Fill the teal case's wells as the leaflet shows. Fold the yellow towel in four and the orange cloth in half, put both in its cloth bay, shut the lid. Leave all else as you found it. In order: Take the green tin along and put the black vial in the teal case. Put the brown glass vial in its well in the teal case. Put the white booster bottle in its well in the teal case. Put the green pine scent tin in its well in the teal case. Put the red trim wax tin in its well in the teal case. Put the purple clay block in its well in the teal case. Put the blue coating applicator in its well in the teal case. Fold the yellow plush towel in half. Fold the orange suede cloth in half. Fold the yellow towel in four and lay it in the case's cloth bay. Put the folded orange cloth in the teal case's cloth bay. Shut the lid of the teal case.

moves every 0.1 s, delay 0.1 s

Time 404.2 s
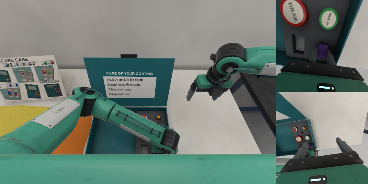C555 R568620324500600500600500501100e648544284 L531688284500600500600500498029e446614317 E500554

L499500499
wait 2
R480492510501500500500 L499499499500500500510
R461484522502500500503 L499495499500500500509
R452481527502500500500 L497476500e500488508
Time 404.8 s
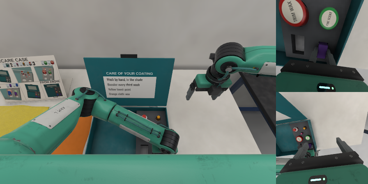C555 R562618328500600501600500501100e642541294 L530688284500600500600500498039e445614318 E500554

R452482526502501500500 L493457502e496479514
R453482526503501500500 L481454506500501500500e483476516
R455482525503500500500e460485533 L467463510500503500500e467477514
R454481525503500500500 L456471514500504500500e455476512
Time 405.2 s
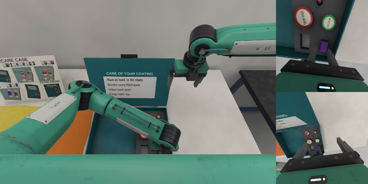C555 R543610339501600504600499500103e625535309 L525672286500600500600500497038e438604323 E500554

R453481525503501501503 L451477516500503500500e450475509
R453482526503501501500 L450479517500503501500
R455482526503500500500 L451479516500504501500
R455482525503500500500 L452479516500504500500
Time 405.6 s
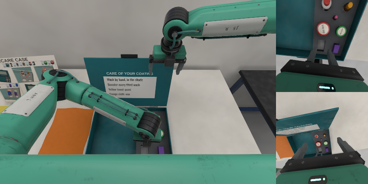C555 R521602352501600508600499499106e608530320 L503661294500600500600500491038e416594325 E500554

R454481524503500500500 L451479516500503500500
R454481525503500500500e454492516 L450478516500503501500e444468490
R454482526503500501500e454493513 L451479516500504501500e446467485
R455482526503501501500 L452479516500504501500e446468480
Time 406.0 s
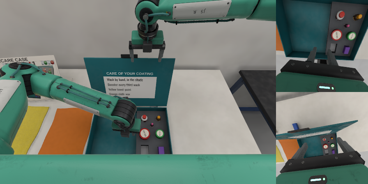C555 R504595362501599511600499499106e588527327 L484653300500600500599500487038e392581320 E500554

R459483523503501500500 L452479516500503501500
R475489513 L453479516500503500500
R492495504 L452479517500504500500
R502499499501500501500 L452478517500504501500
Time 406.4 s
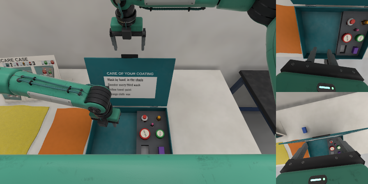C555 R490590370501599513600499498106e577526329 L461644309501600500598499481038e370569306 E500554

L454478516500503501500e461475460
R503499499 L454479516500503501500
L452479517500504501500
L452479517500504500500
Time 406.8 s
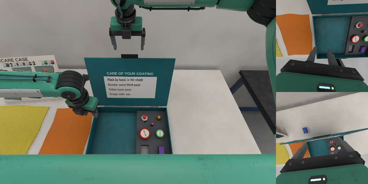C555 R490590370500599514600500498106e577526329 L442636316500600500597500476038e353560288 E500554

L452479517500503500500
L453478517500503501500
L453478516500504501500
L453478517500504501500
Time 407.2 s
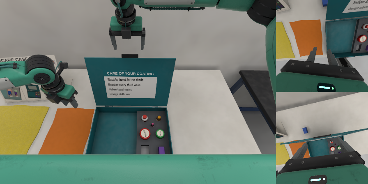C555 R490590370500599514600500498106e577526330 L421627324501600500596499471038e345557270 E500554

L453479516500503501500
L453479516501503501500
L456480515500503501500e496495482
L473486510500502501500
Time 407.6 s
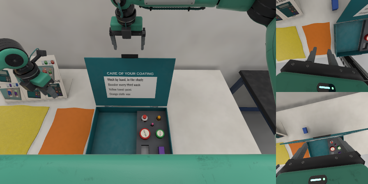C555 R490590370500599514600500498106e577526329 L401618331500600500594500466038e341555258 E500554

L491495503
hold
hold
L502499499
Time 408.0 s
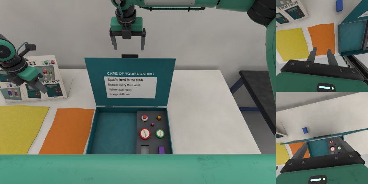C555 R491590370500599514600500498106e577526329 L396616333500600500594500465038e341555257 E500554

hold
R501499498 L502498499
R503499498 L503498499
hold
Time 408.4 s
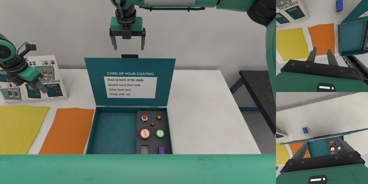C555 R491590370500599514600500498106e578526329 L396616333500600500594500465038e341555258 E500554

hold
hold
hold
R500513505
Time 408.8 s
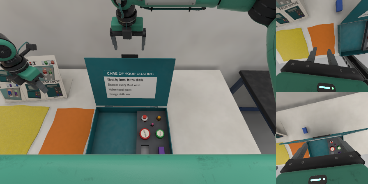C555 R491590370500599514600500498106e578526329 L396616333500600500594500465038e341555258 E500554

R499526510
R500527508
R501521503
R502513499
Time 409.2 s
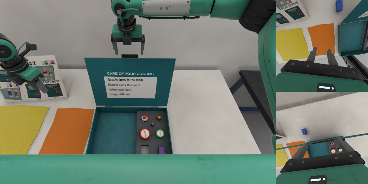C555 R490601373501599514600500498106e576532331 L396616333500600500594500465038e341555258 E500554

R501506497
R501502498
hold
hold
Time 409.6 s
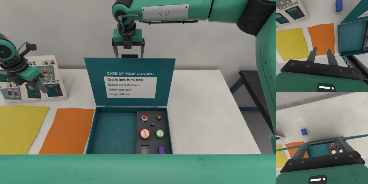C555 R490603373500599514600500498106e576533332 L396616333500600500594500465038e341555258 E500554

R502499499500500500469
hold
hold
hold
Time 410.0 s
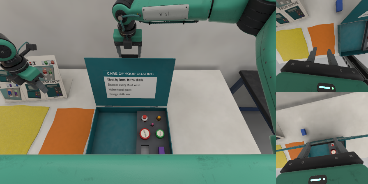C555 R491603373501599514600500498079e576533332 L396616333500600500594500465038e341555258 E500554

hold
R501498499500500501494
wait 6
R500492476498499501500
R500487454495499501500
R499487442493499501500e509488495
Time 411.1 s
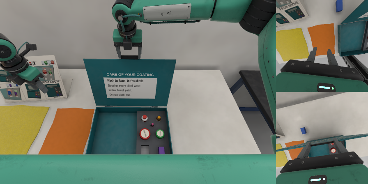C555 R490601364500599511600500498080e579531330 L396616333500600500594500465038e341555257 E500554

R499491440492499501500
R499496441493500500500
R499500442493500501500
R498504442492500501500
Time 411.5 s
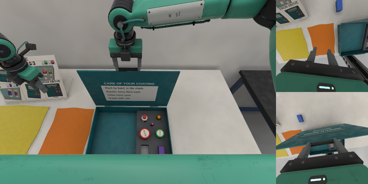C555 R490598341500600502600500499080e581528329 L396615333500600500594500465038e341555258 E500554

R498508442492500501500e498503501
R498512443492500501500e496505502
R498516443493500501500e495510504
R498520446495500501500e491511505
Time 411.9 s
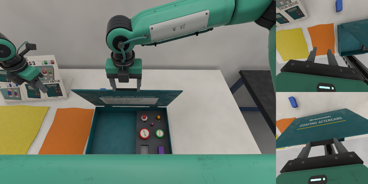C555 R490604317500600493600500499079e580529330 L396615333500600500594500465038e341555258 E500554

R499523448496500501500e488511505
R499527450e484512505
R499529453
R499532456
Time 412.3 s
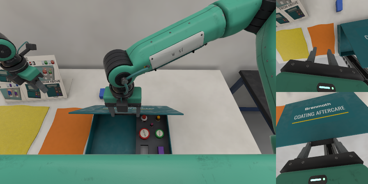C555 R489615297500600491600500499080e572533332 L396615333500600500594500465038e341555258 E500554

R499532460
R500520474
hold
hold
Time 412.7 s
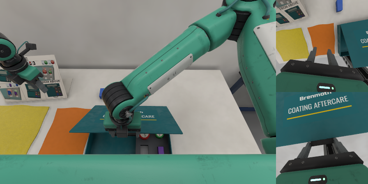C555 R489625286500600491600500498080e565538333 L396615333500600500594500465038e341555258 E500554

hold
R501498497 L512512510500497500505
L523526522500494500509
L528533529500494500500e515502544
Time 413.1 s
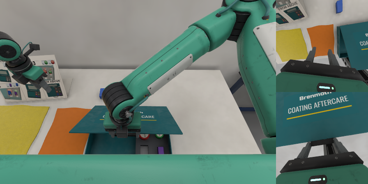C555 R489625286500600490600500499080e566538334 L401621338500600499595500469047e343555266 E500554

L527533529501493500505e517502544
L526532529501493500500
L526532527501493499504
L527532527501493499500
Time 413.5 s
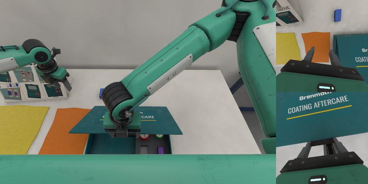C555 R489625286500599490600500499080e565538333 L412636351500600499598500479056e351558283 E500554

L527532528501493500505
L527532529501493500500
L527532528501493500504
L527532528501493500500
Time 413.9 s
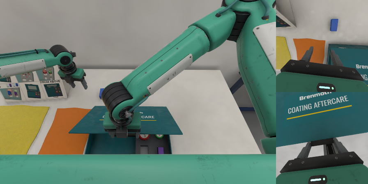C555 R489625286500599490600500499080e565538333 L423650363500600500599500489065e362565299 E500554

L526531528501493500505e532516532
L526532528501493500500
L526532527501493500500
L522535523501494500500
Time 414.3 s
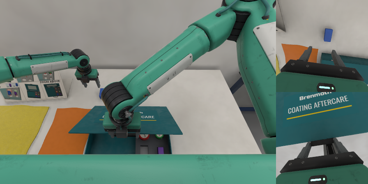C555 R489624286500599490600500499080e565538333 L434665375500600500600500499070e376573311 E500554

L516536517501496500500
L509524509
L503507502501499500503
hold
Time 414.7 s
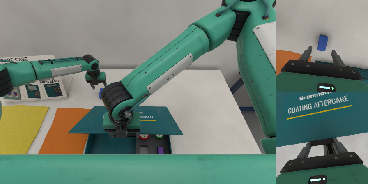C555 R489624286500599490600500499080e565538333 L438675380500600500600500503073e383579315 E500554

L501498499
hold
hold
hold
L503513499499500500500e509507503
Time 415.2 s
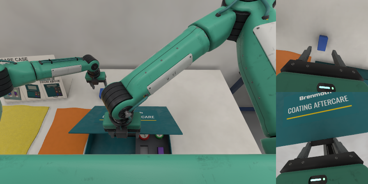C555 R489624286500599490600500499080e565538333 L438675380500600501600500504073e383579315 E500554

L505527499e515514505
L504533498e516519504
L502530498e514520502
L501521498e511514502
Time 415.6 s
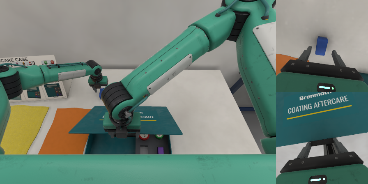C555 R489625286500599490600500499080e565538333 L439688380500600499600500504073e389586316 E500554

L501512499
hold
L501500499
hold
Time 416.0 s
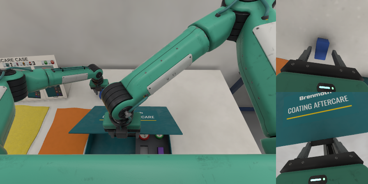C555 R489625286500599490600500499080e565538333 L439692380500600500600500504073e390588316 E500554

L501499499500500500460
hold
hold
L501498499
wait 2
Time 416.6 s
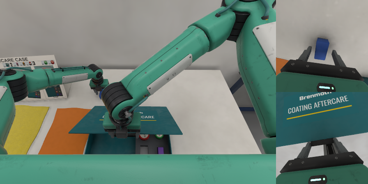C555 R489625286500599490600500499080e565538333 L439692380500600499600500504058e390588316 E500554

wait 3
L501499499500500500492
hold
hold
L501476498
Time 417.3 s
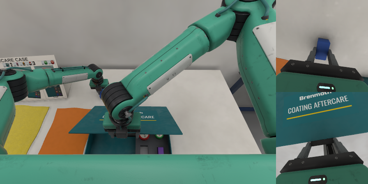C555 R489625286500599490600500499080e565538333 L439692380500600499600500504039e390588317 E500554

L500454497
L494445492501501500500e477470495
L488451484500503501500e474471490
L481455477500505501500e470475484
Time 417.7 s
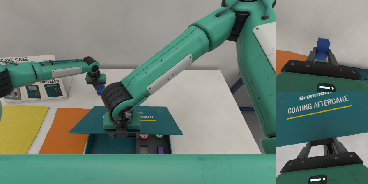C555 R489625286500599490600500499080e565538333 L436672377500600501600500502039e380577313 E500554

L476460472499507500500e467477478
L473462470499507500500
R501496501 L474463470499507500500
R501484515 L474462470500507500500
